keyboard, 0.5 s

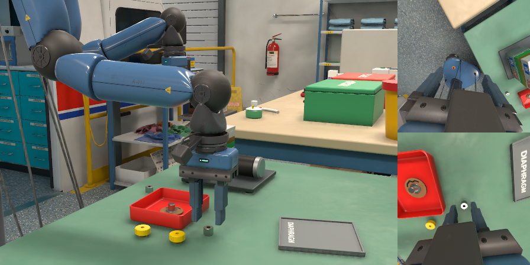R 18 309 768, 0 100 0, 94 0 -35, 34. L -69 168 1334, 3 100 0, 38 -1 -93, 94. Base. Camera 347, 0 20 98, 100 0 0

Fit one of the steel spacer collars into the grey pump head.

R> f22 s1 i1 q1
